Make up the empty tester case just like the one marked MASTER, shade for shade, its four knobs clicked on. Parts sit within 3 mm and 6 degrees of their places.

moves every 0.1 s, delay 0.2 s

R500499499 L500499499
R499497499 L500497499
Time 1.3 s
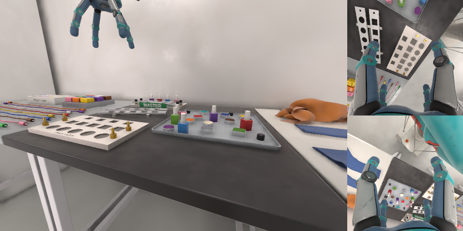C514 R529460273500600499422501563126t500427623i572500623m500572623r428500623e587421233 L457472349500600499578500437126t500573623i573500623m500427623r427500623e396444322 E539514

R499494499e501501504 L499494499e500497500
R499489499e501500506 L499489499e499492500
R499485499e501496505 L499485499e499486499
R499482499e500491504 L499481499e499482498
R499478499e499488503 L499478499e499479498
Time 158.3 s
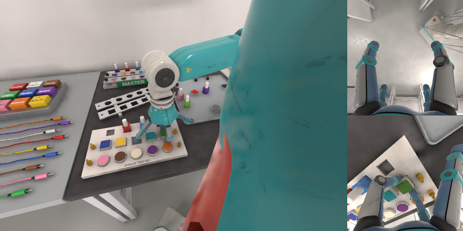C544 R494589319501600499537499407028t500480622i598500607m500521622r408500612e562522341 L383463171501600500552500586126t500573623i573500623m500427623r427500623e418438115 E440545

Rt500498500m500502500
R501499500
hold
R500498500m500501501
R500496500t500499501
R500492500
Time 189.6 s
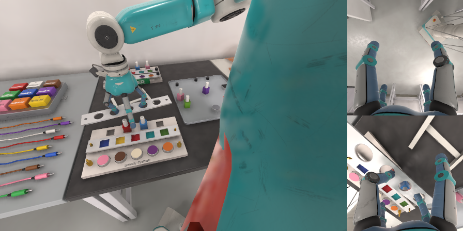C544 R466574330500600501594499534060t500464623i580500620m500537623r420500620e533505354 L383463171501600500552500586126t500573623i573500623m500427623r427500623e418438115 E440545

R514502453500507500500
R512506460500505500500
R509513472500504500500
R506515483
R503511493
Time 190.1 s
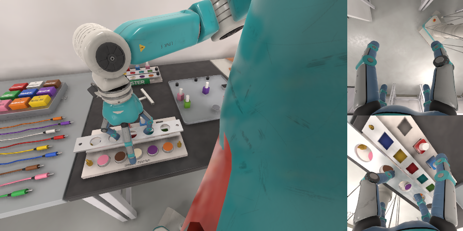C544 R473575305500600500597500523060t500464623i580500620m500537623r420500620e532514348 L383463171501600500552500586126t500573623i573500623m500427623r427500623e418438115 E440545

R500506498
R500502500
hold
hold
hold
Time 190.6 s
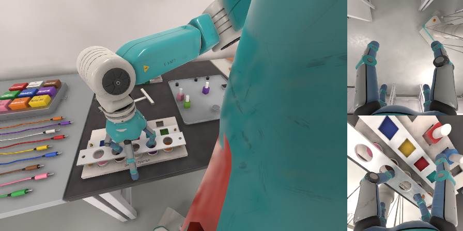C544 R474581301500600500598500521060t500464623i580500620m500537623r420500620e531518345 L383463171501600500552500586126t500573623i573500623m500427623r427500623e418438115 E440545

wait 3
Ri503500498r497500498
Ri505500497r495500497
Ri506500497r494500497
Ri505500496r494500496
Ri504500497
hold
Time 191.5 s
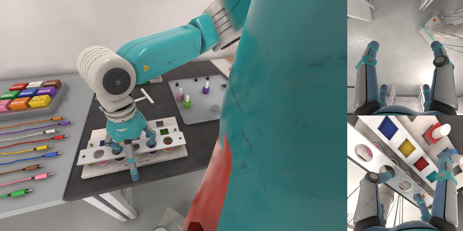C544 R474581301500600500598500521060t500464623i585500617m500537623r415500617e532518345 L383463171501600500552500586126t500573623i573500623m500427623r427500623e418438115 E440545

Ri506500496r496500497
hold
hold
R500501500498500499500
R499505500496500499500
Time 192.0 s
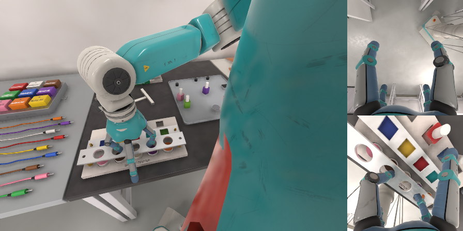C544 R474581301500600500598500521060t500464623i592500612m500537623r410500614e532518345 L383463171501600500552500586126t500573623i573500623m500427623r427500623e418438115 E440545

R499509500
R500512500499500500500
R501509499
R501504500
hold
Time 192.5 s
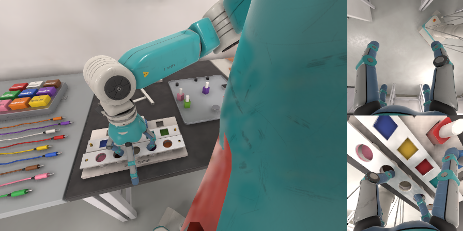C544 R474585301501600496598500521060t500464623i593500612m500537623r410500613e532519344 L383463171501600500552500586126t500573623i573500623m500427623r427500623e418438115 E440545

hold
hold
Rt500506499i501500499m500491498r498500498
Rt500499500i499500500m500499500r501500500
Rt500499500i501500500m500502500r501500500
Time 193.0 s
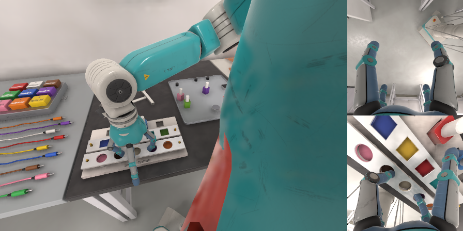C544 R474587301501600496598500521060t500464623i593500612m500537623r410500613e532520344 L383463171501600500552500586126t500573623i573500623m500427623r427500623e418438115 E440545

Rt500498500m500503500r500500501
Rt500497500i501500500m500504500
Rt500495500i501500499m500506500r498500499
Rt500495500i502500498r497500498
Ri503500498r496500497
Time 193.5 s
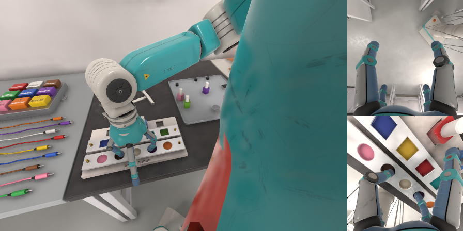C544 R474586301501600496598500521067t500460623i593500611m500540623r409500613e532520344 L383463171501600500552500586126t500573623i573500623m500427623r427500623e418438115 E440545

hold
Rr498500498
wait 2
Rr499500499
R500498500
R500496500
R500494500
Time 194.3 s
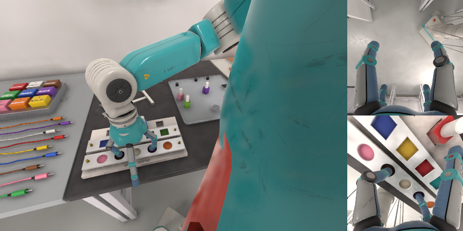C544 R474586301501600496598500521075t500456623i596500609m500544623r404500609e532520344 L383463171501600500552500586126t500573623i573500623m500427623r427500623e418438115 E440545

R501490499
R501485500
R500479500
R500471499
R501472499
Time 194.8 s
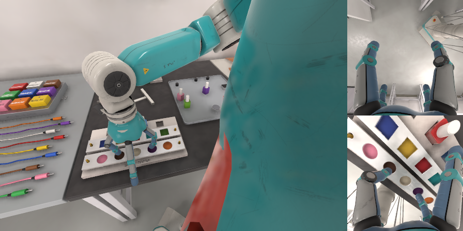C544 R474582301501600496598500521075t500456623i596500609m500544623r404500609e532518345 L383463171501600500552500586126t500573623i573500623m500427623r427500623e418438115 E440545

R501479500
R501488500
R500494500
hold
hold
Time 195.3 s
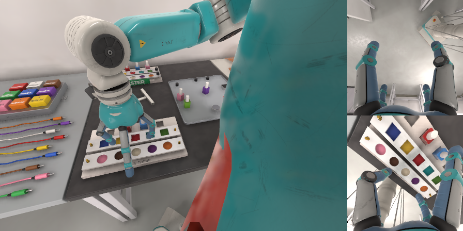C544 R474571301501600496598500521075t500456623i596500609m500544623r404500609e531514348 L383463171501600500552500586126t500573623i573500623m500427623r427500623e418438115 E440545

hold
Rt500498501m500502501r501500501
Rt500491502i494500505m500509502r506500505
Rt500484502i486500510m500518502r514500510
Rt500478500i480500513m500524500r520500513
Rt500480498i482500510m500520498r518500510
hold
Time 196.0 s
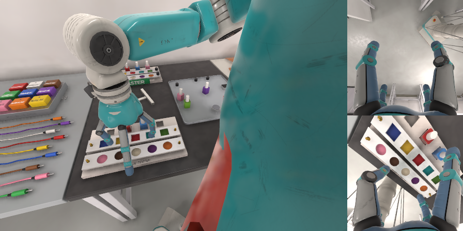C544 R474571301501600496598500521086t500450625i593500611m500549625r407500611e531514348 L383463171501600500552500586126t500573623i573500623m500427623r427500623e418438115 E440545

hold
hold
hold
R502497502t500511500i491500500m500492500r509500500
R503495506500501500500t500513500i488500500m500488500r513500500
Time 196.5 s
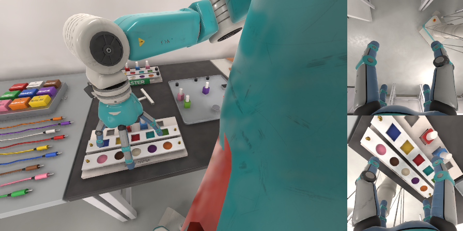C544 R474571301501600496598500521126t500427623i573500623m500572623r427500623e531514348 L383463171501600500552500586126t500573623i573500623m500427623r427500623e418438115 E440545

R504495509t500511500i489500500m500489500r512500500
R505497511500502500500t500507499i489500499m500490499r511500499
R506498515500502500500t500506500i489500500m500490500r512500500
R507499519500503500500t500505500i488500500m500489500r512500500
R508500523500503500500t500505500i488500500m500488500r513500500
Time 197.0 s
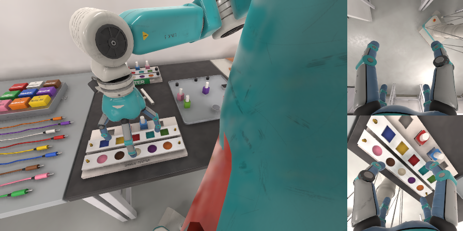C544 R475570305501600496598500519104t500441623i559500623m500559624r441500623e533512350 L383463171501600500552500586126t500573623i573500623m500427623r427500623e418438115 E440545

R509500526501504500500t500506500i488500500m500489500r512500500
R510500528501504500500t500508500i488500500m500489500r512500500
R511501530500504500500t500509500i488500500m500488500r512500500
R511501531500504500500t500509500i488500500m500488500r512500500
R511501531501504501500t500509500i488500500m500488500r512500500
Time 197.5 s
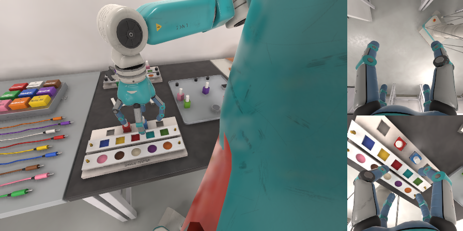C544 R480570318501600497599500513079t500450623i542500623m500543623r459500623e543507354 L383463171501600500552500586126t500573623i573500623m500427623r427500623e418438115 E440545

R510502530501504501500t500512500i488500500m500487500r512500500
R510502530500505500500t500512500i488500500m500487500r511500500
R511502530500505500500t500512500i494500500m500494500r505500500
R511501530501504500500t500512500i495500500m500495500r504500500
R510501530501504500500t500502499i496500498m500495498r504500498
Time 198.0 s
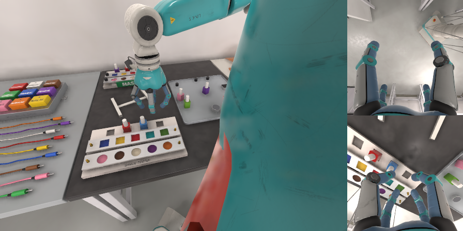C544 R486572335500600497600500505045t500467623i525500623m500525624r476500623e553500357 L383463171501600500552500586126t500573623i573500623m500427623r427500623e418438115 E440545

R510502530500504500500t500505498i489500496m500489496r511500496
R511502531500504500500t500501500i499500500m500498500r501500500
R511502531501504500500t500506499i495500499m500495498r504500499
R510502530501505500500t500509497i492500496m500491496r508500496
R510502530500505500500t500501501i503500501m500503501r497500501
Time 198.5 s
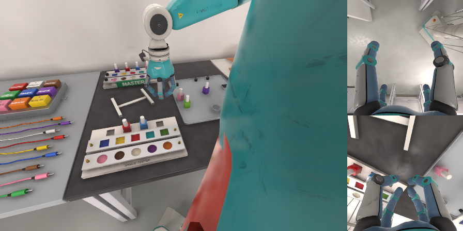C544 R492573352500600498600500497025t500477622i516500621m500515622r485500621e560494358 L383463171501600500552500586126t500573623i573500623m500427623r427500623e418438115 E440545

R510502530500504500500t500501500i499500500m500499500r501500500
R511503531501504500500t500498502i508500503m500508503r492500503
R511503530501504500500i505500502r495500502
R511503530500504500500
R510503531500504501500
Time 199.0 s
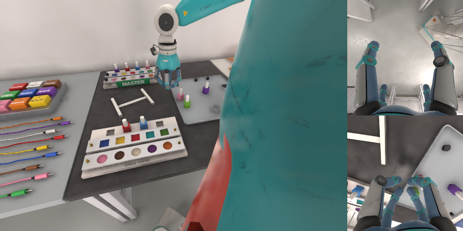C544 R498575368500600499599500488020t500481622i515500621m500514621r485500621e563491358 L383463171501600500552500586126t500573623i573500623m500427623r427500623e418438115 E440545

R510503530501505501500
R510504530501505500500
R510505529501504500500
R508505524500503500500
R506506519500502500500
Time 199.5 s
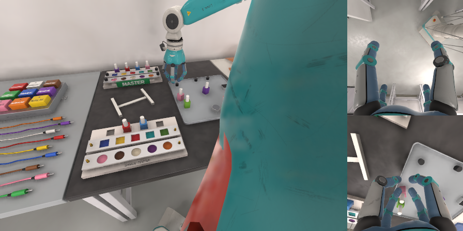C544 R504578385500600499598500480025t500480623i519500623m500519623r481500623e563491358 L383463171501600500552500586126t500573623i573500623m500427623r427500623e418438115 E440545

R505506515501502500500
R505506511501502500500
R503505507
R501504503
R500503501
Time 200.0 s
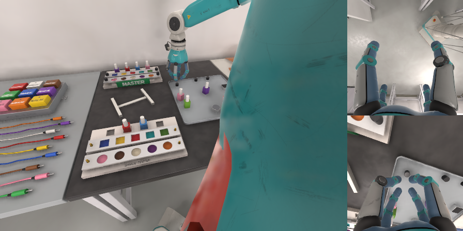C544 R508582395500600500597500475025t500480623i519500623m500519623r481500623e560494358 L383463171501600500552500586126t500573623i573500623m500427623r427500623e418438115 E440545

R500501500
R501500500
hold
hold
hold
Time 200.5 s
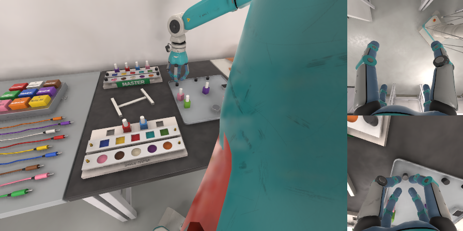C544 R508584396500600500597500475025t500480623i519500623m500519623r481500623e559495358 L383463171501600500552500586126t500573623i573500623m500427623r427500623e418438115 E440545

hold
Re501504498
Re502511495
R500499500e503516493
Re503518492
Re502519491
Re501519490
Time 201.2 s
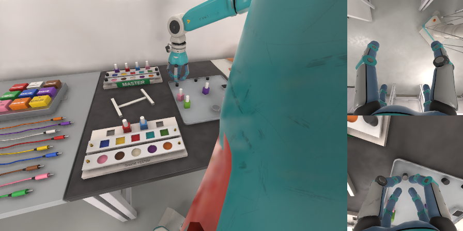C544 R508584396500600500597500475025t500480623i519500623m500519623r481500623e560500356 L383463171501600500552500586126t500573623i573500623m500427623r427500623e418438115 E440545

Re500519489
R500498500e499518489
Re498516490
R501499500
hold
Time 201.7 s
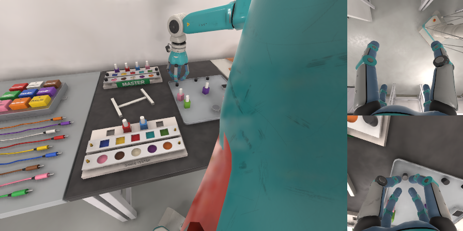C544 R508584396500600500597500475025t500480623i519500623m500519623r481500623e560510351 L383463171501600500552500586126t500573623i573500623m500427623r427500623e418438115 E440545

hold
hold
R500501501
R500505502
R500508502
R500510501
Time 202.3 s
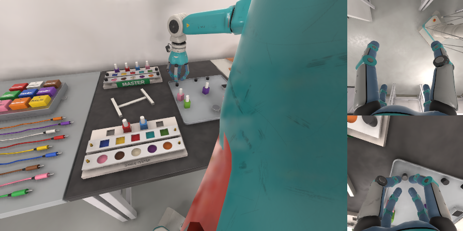C544 R508584396500600500597500475025t500480623i519500623m500519623r481500623e560512349 L383463171501600500552500586126t500573623i573500623m500427623r427500623e418438115 E440545

R500511500
R500510500
R500506500
R500503500
hold
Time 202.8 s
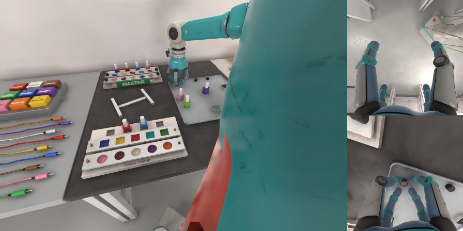C544 R508590397500600500597500475025t500480623i519500623m500519623r481500623e557514349 L383463171501600500552500586126t500573623i573500623m500427623r427500623e418438115 E440545

hold
hold
Rt500505500i495500500m500496500r505500500
hold
Rt500505500i495500500m500496500r505500500
Rt500505500i495500500m500495500r505500500
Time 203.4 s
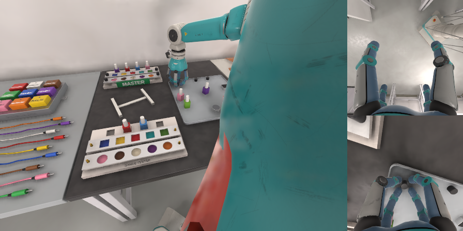C544 R508591397500600500597500475022t500483623i518500623m500518623r482500623e556514348 L383463171501600500552500586126t500573623i573500623m500427623r427500623e418438115 E440545

Rt500505500i495500500r505500500
Rt500505500i495500500m500495500r505500500
Rt500501499i498500499m500498499r502500499
Rt500506497i490500495m500491495r509500495
Rt500511493i483500490m500484490r516500490
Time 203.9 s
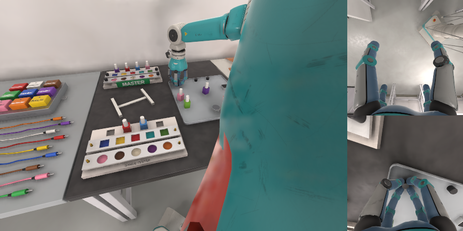C544 R508591397500600500597500475012t500488624i513500624m500514624r487500624e556514348 L383463171501600500552500586126t500573623i573500623m500427623r427500623e418438115 E440545

Rt500513492i480500487m500481488r520500487
R500497499m500482489r519500488
R500494499i481500488r518500489
R500489499
R499483497
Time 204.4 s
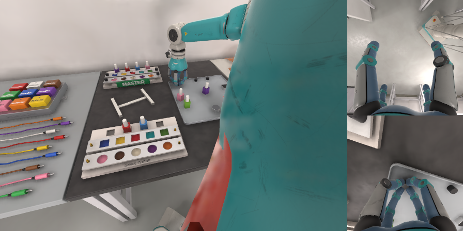C544 R508591397500600500597500475009t500489622i511500623m500512622r489500623e556514348 L383463171501600500552500586126t500573623i573500623m500427623r427500623e418438115 E440545

R495480490e509498499
R489480480e509501497
R483482469
R478484461
R475488455
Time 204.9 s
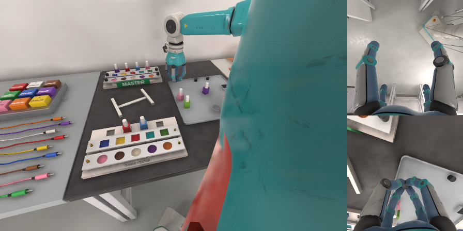C544 R504582391500600500597500475009t500489622i511500623m500512622r489500623e560513348 L383463171501600500552500586126t500573623i573500623m500427623r427500623e418438115 E440545

R473490453
R472492454e488514492
R472493454
R472494453
R473494453
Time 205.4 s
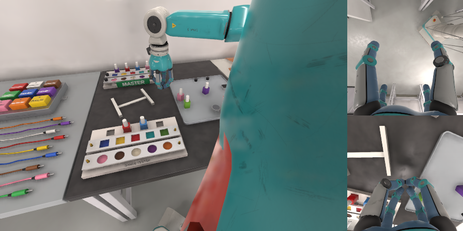C544 R489576367500600500597500475009t500489622i511500623m500512622r489500623e559517346 L383463171501600500552500586126t500573623i573500623m500427623r427500623e418438115 E440545

R472494454
R472495454
R472495453e471508492
R473496453e469501497
R473496454e467500496
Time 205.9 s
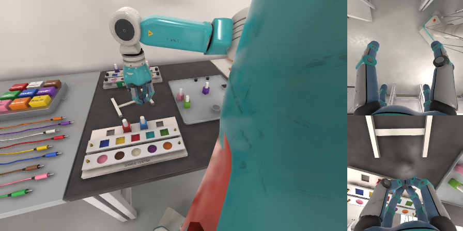C544 R473574341500600500597500475009t500489622i511500623m500512622r489500623e547524341 L383463171501600500552500586126t500573623i573500623m500427623r427500623e418438115 E440545

R473496454e464500494
R472497453e462498492
R472498453e460495491
R473500453e460498484
R473501454
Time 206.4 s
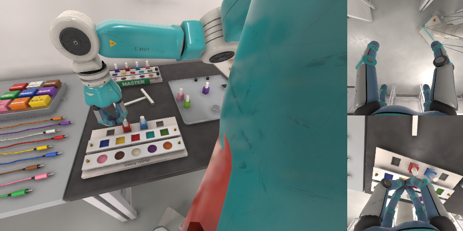C544 R457572316500600500597500475009t500489622i511500623m500512622r489500623e528524339 L383463171501600500552500586126t500573623i573500623m500427623r427500623e418438115 E440545

R476505460499500500500
R482512469
R489514481
R496511492
R499506498
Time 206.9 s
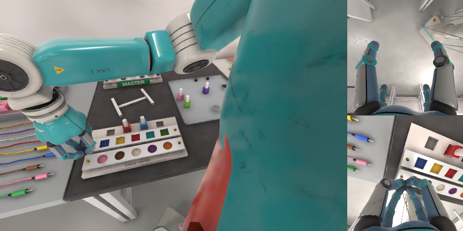C544 R444576296500600500597500475009t500489622i511500623m500512622r489500623e510525328 L383463171501600500552500586126t500573623i573500623m500427623r427500623e419438115 E440545

hold
R501500500
hold
hold
hold
R500501500501500499500t500520487i471500478m500472480r528500479
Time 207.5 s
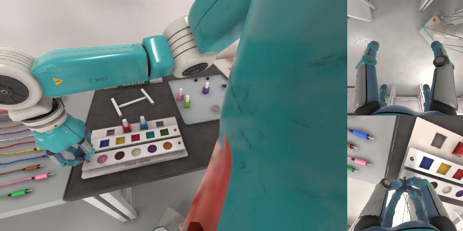C544 R443579294500600500597500475009t500489622i511500623m500512622r489500623e509526326 L383463171501600500552500586126t500573623i573500623m500427623r427500623e418438115 E440545

R500504500502500498500t500528476i461500461m500462464r538500462
R500509499t500529475i461500459m500461462r539500460
R500512499r539500461
R500509500i461500460
R501504500
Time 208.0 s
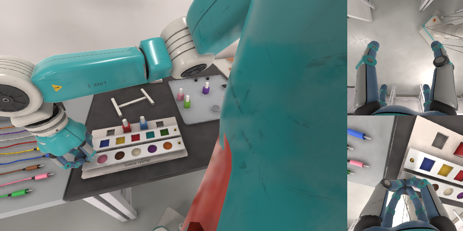C544 R443583294502600501597499475008t500491622i511500622m500512622r489500622e508526325 L383463171501600500552500586126t500573623i573500623m500427623r427500623e418438115 E440545

R501501500
hold
hold
R501502500
R501506500
R501508500
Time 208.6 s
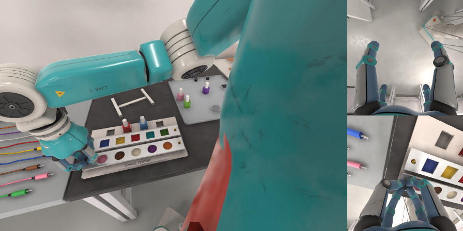C544 R443585294502600501597499475008t500491622i510500622m500512622r489500622e508526324 L383463171501600500552500586126t500573623i573500623m500427623r427500623e418438115 E440545

R501510500
hold
hold
R502505501
R502501501
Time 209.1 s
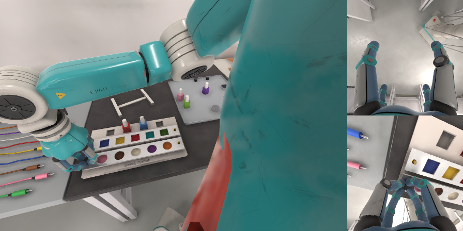C544 R442586294501600501597499475008t500491621i511500622m500512622r490500621e507527324 L383463171501600500552500586126t500573623i573500623m500427623r427500623e418438115 E440545

R502498500
R502496500
R501496500
hold
hold
Rt500516490i476500484m500476484r524500484
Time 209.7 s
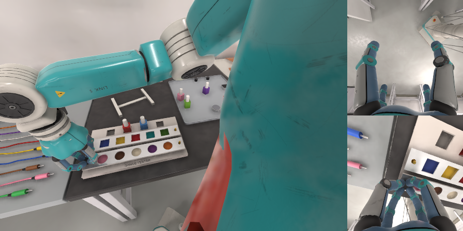C544 R443585294502600501597499475008t500490621i510500622m500512622r489500622e508526324 L383463171501600500552500586126t500573623i573500623m500427623r427500623e419438115 E440545

Rt500501500i499500500m500499500r501500500
Rt500499500i501500500m500501500r499500500
R501497501t500498499i502500499m500502499r498500499
Rt500497499i503500499m500503499r498500499
R501498500r498500499
Rt500498500
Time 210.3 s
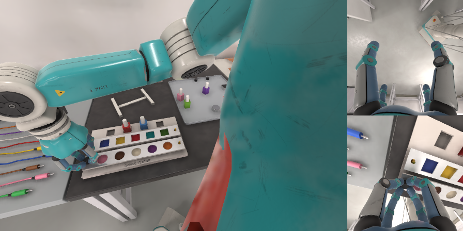C544 R443584294502600501597499475014t500487622i513500622m500514622r486500623e508526324 L383463171501600500552500586126t500573623i573500623m500427623r427500623e418438115 E440545

hold
Ri502500500r499500500
Rt500498501i503500501m500502501r498500501
Rt500497501r498500501
R500498499m500502501r498500501
R500496499
R500493500i501500500
R502489501r499500500
